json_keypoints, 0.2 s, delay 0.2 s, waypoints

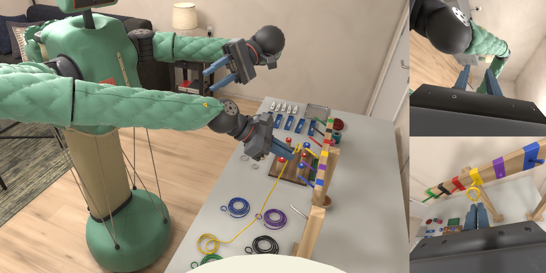R 940 -87 1219, 76 41 -51, 33 -91 -24, 5. L 717 -123 1386, -30 -91 -27, -36 -16 92, 34. Camera 1105 -703 1713, -47 66 -59, 82 58 0
{"right": {"points": [848.9, -135.9, 1279.9, 935.6, -75.5, 1221.7, 943.7, -97.8, 1215.7]}, "left": {"points": [752.9, -13.7, 1418.4, 707.2, -127.6, 1410.7, 726.8, -119.1, 1360.7]}}

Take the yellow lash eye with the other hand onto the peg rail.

{"right": {"points": [873.2, -128.1, 1278.3, 960.7, -69.8, 1219.4, 967.2, -88.1, 1214.6]}, "left": {"points": [753.2, -13.3, 1418.4, 707.5, -127.3, 1410.8, 726.9, -118.8, 1360.7]}}
